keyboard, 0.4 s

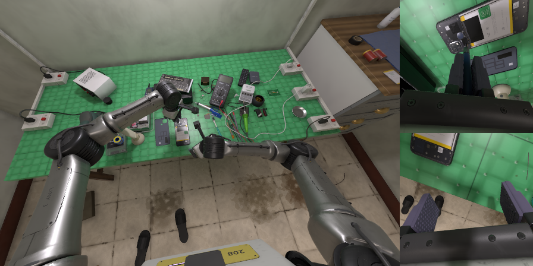R 3 607 199, -26 91 34, 79 0 61, 94. L -116 570 333, 0 100 0, -39 0 -92, 13. Camera 667, 0 92 40, 100 0 0

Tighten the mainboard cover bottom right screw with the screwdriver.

L> d11 w2 q50 x4
